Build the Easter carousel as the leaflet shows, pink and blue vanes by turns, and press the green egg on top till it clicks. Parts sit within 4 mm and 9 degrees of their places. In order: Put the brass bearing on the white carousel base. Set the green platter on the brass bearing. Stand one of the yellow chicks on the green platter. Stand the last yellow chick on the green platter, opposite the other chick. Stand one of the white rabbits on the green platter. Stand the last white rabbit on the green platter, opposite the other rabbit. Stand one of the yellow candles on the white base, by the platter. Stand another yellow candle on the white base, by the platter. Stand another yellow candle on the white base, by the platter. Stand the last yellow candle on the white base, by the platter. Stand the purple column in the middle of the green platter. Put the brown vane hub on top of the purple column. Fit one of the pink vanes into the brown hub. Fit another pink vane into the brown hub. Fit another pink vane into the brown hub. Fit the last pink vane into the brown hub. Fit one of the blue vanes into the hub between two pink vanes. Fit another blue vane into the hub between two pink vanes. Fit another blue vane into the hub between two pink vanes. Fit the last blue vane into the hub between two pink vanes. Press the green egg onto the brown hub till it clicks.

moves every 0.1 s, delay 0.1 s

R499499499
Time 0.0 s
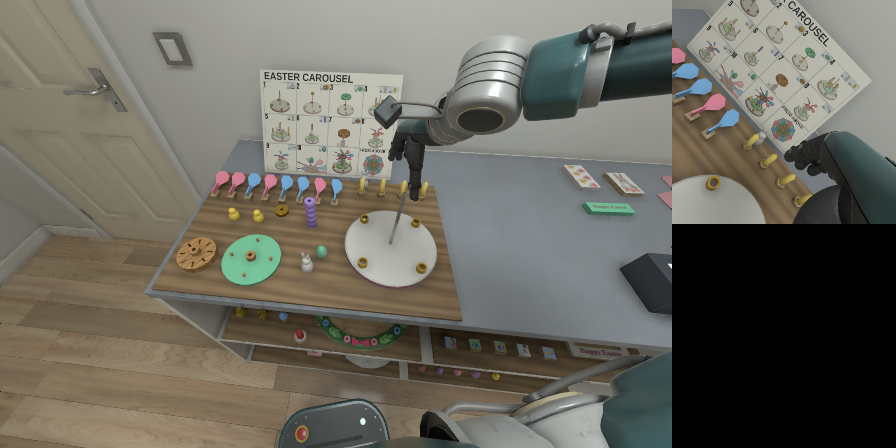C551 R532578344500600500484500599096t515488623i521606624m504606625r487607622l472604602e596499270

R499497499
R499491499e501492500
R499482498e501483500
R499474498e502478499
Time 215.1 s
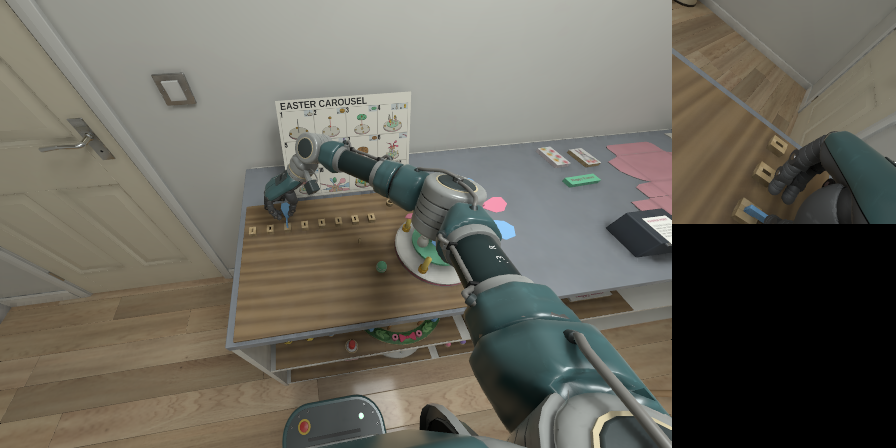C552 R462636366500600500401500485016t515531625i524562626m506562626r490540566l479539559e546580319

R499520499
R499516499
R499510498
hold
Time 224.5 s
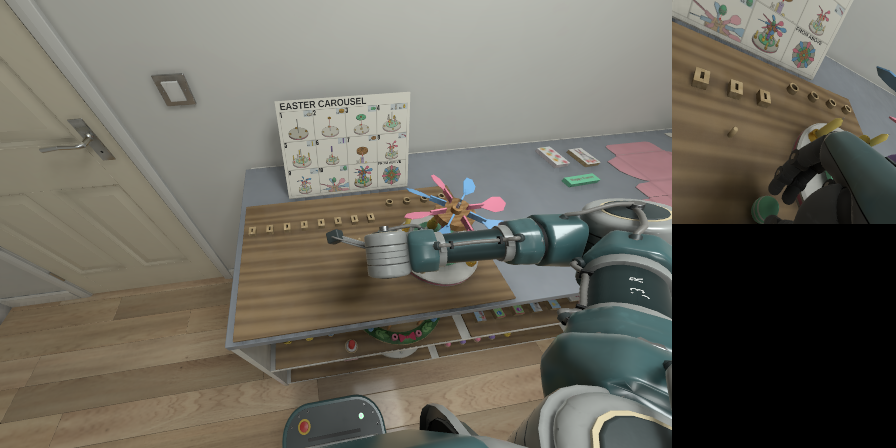C552 R528638329500600500536500593016t515531625i524562626m506562625r490540566l479539559e599572297

hold
hold
R500500500t500497500i500503500m500503500
R500501500t500491500i500509500m500509500
R501502500t500489500i500511500m500512500
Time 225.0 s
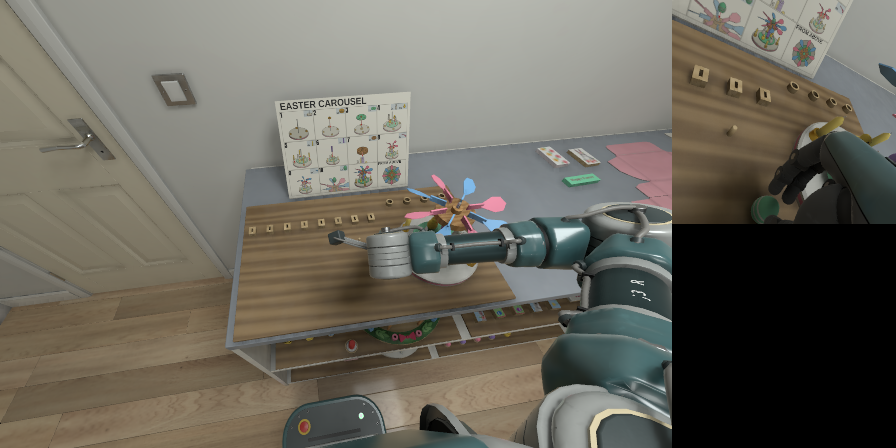C552 R528638329500600500536500593020t515530625i524564626m506564625r490540566l479539559e599572297

R501502500
R501501500m500504500
R501502500
R502508500
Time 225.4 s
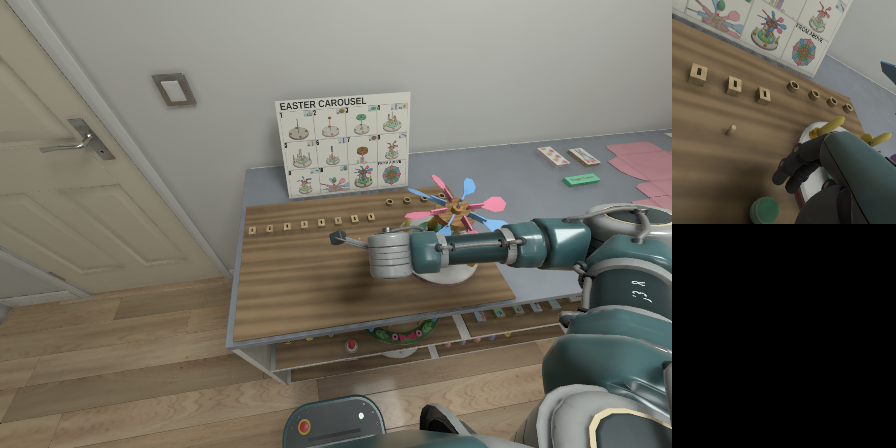C552 R529639330500600500536500593039t515520625i524574626m506574625r490540566l479539559e600573296

R501515500
R500517500
R500515500
R499510499
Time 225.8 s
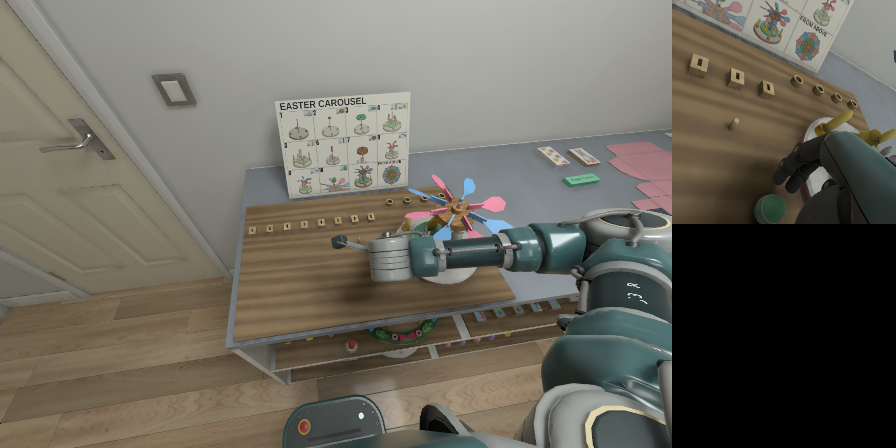C552 R529645330500600500536500593039t515520625i524574626m506574625r490540566l479539559e599575296

hold
hold
hold
Rt500507500i500494500m500495500
hold
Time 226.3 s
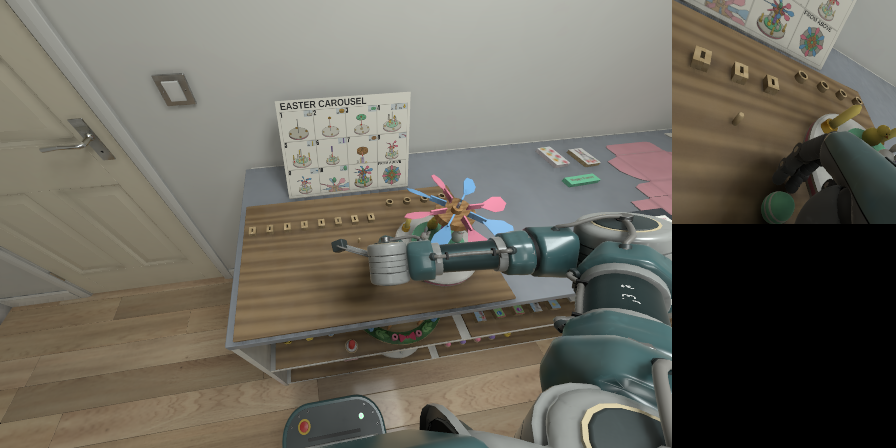C552 R529647330500600500536500593039t515520625i524574626m506574625r490540566l479539559e599576296

Rt500507500i500493500m500495500
Rt500506500i500493500m500495500
Rt500505500i500493500m500495500
Rt500502500m500495500
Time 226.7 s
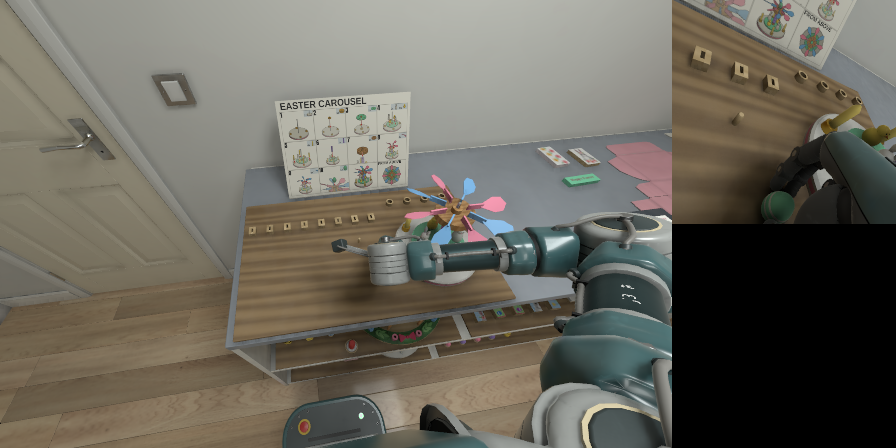C552 R529647330500600500536500593023t515528625i524565626m506567625r490540566l479539559e599576296

Rt501503499m500499499
Rt501509497i499495498m500497498r500500499l500501499
Rt501514496i498494498m500496498r500500497l501500497
Rt501515496i498493498m500494498l501500497
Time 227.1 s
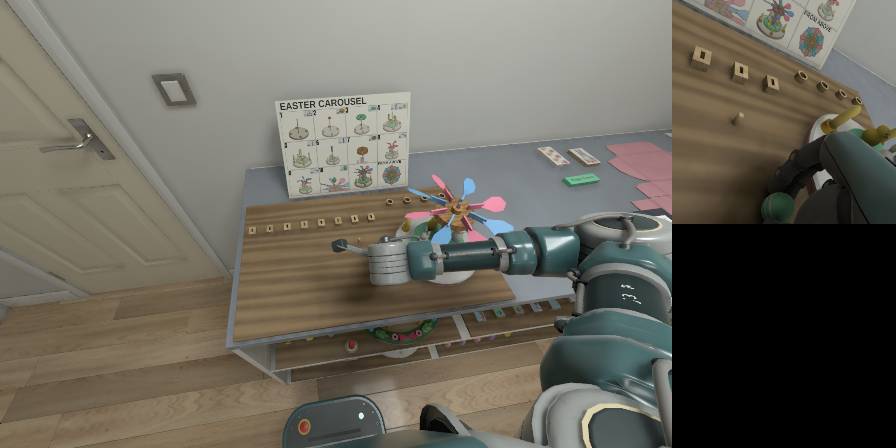C552 R529647330500600500536500593019t515530624i524562626m506566625r490540565l479539559e599576296

R499494499t501513496r500500497l501501497
R499485499r500500497l501500497
R494473497l500500498
R485462493t501512497r499500497l500500498e494487510
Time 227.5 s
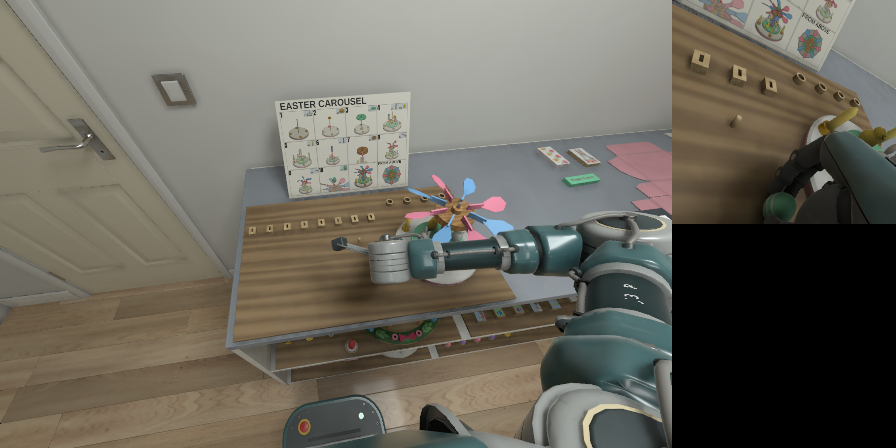C552 R529643330500600500536500593018t515531624i524562626m506566625r491540561l480539555e599574296

R477453490500500500500e488484517
R474446490r500501497l500501498e484482520
R480441492e488480516
R491436496e496472509
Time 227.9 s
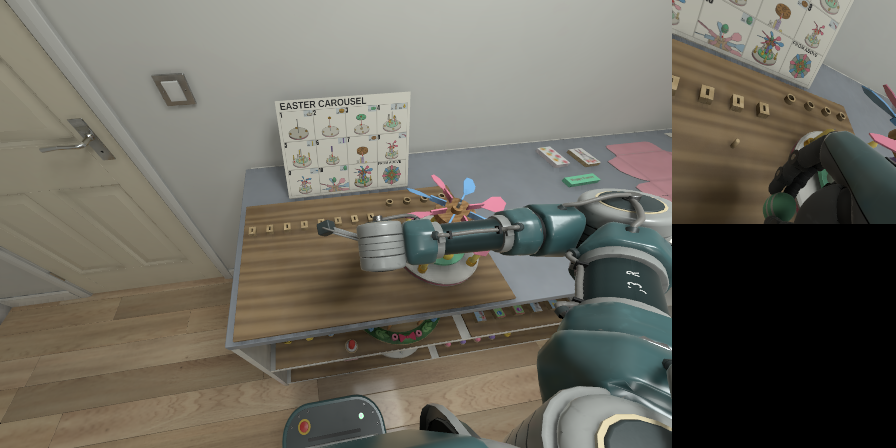C552 R521623327500600500536500593018t515530624i524562626m506566625r490541558l479540552e594567303

R506437501500499500500r499501499l500501499e511460496
R522442507500497500500
R537456513499495500500
R550473519499494500500r500501499l500501499e547488446
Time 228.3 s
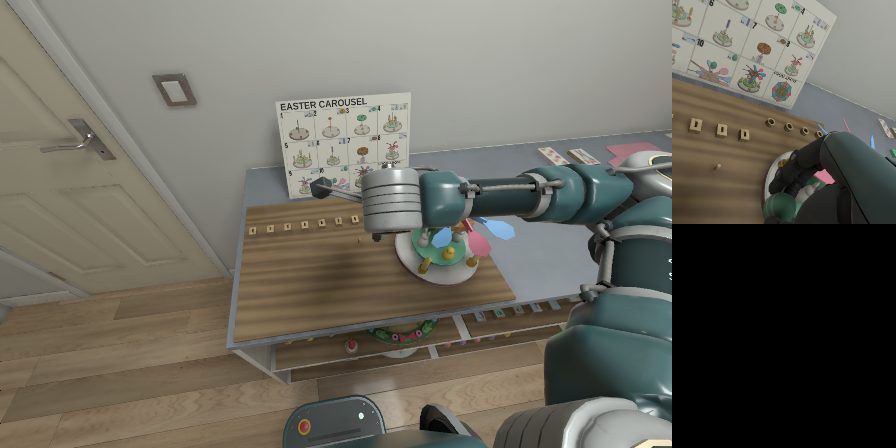C552 R526599328500600501534499594018t515530624i524562626m506566625r490541557l478541551e603554296

R558486523500493500500e545497438
R560492523501492500500
R560495523500492500500
R559495523500492500500
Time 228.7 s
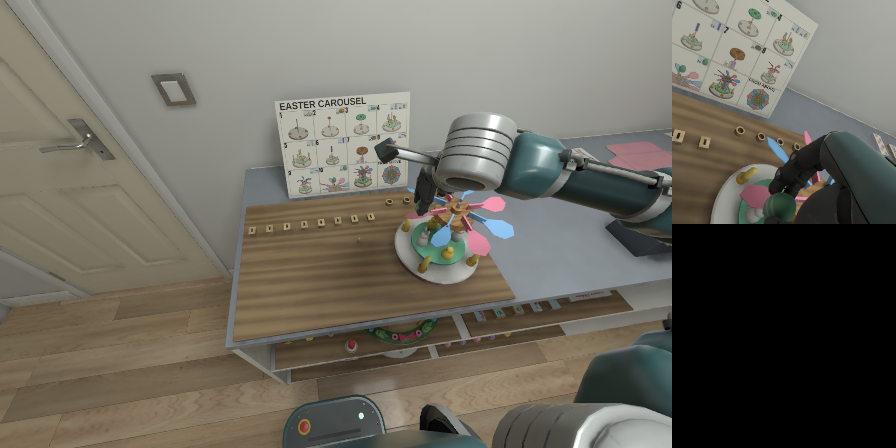C552 R549593338500600500524500597018t515530624i524562626m506566625r490542556l478542550e618553272

R551500520501493500500
R536508513
R519511507501498499500
R507507502
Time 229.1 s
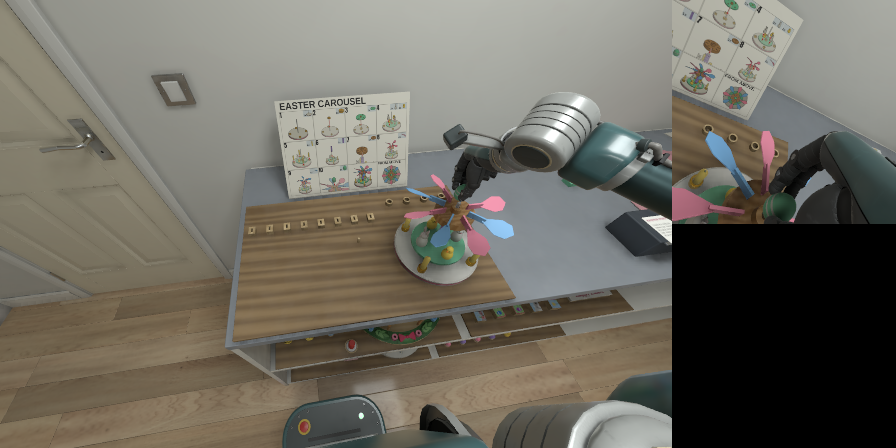C552 R568595346500600500516500599018t515530624i524562626m506566625r490542556l478542550e621554261

hold
hold
hold
hold
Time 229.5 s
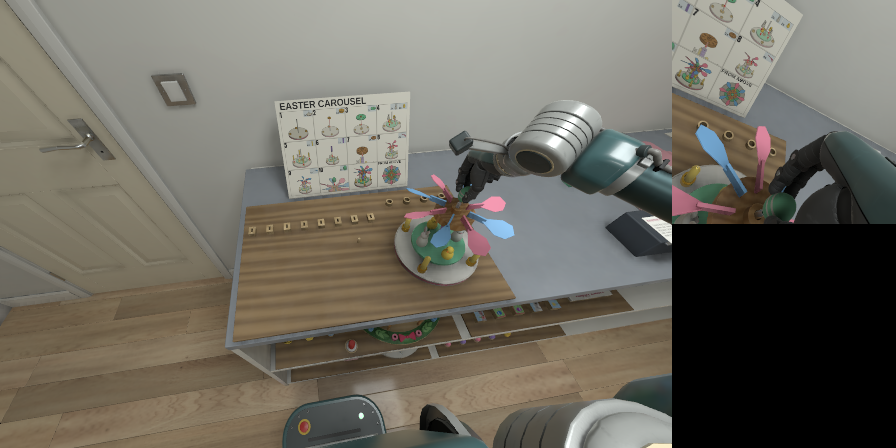C552 R570596346500600500515500599018t515530624i524562626m506566625r490542556l478542550e622554260

hold
R498500499
hold
R498499499
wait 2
Rt500512497i499494498r500501500
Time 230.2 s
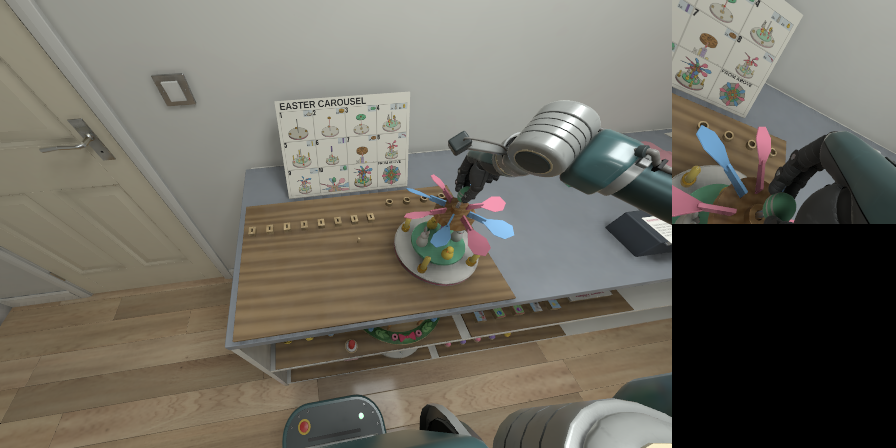C552 R569596346500600500515500599018t515530624i524562626m506566625r490542556l478542550e622554260

R499502498
R499504498
R499505498
R499505498
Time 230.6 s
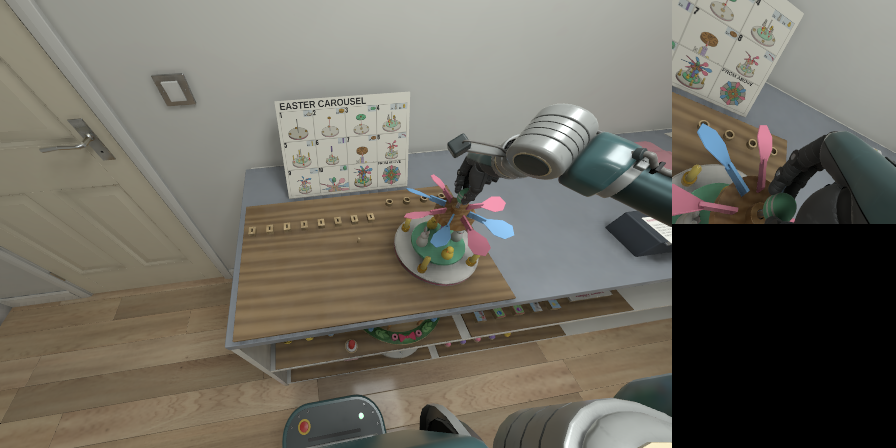C552 R569597346500600500515500599018t514530624i524562626m506566625r490543556l478542550e622554260

R499506498
R499506498
R499505499
R499499499
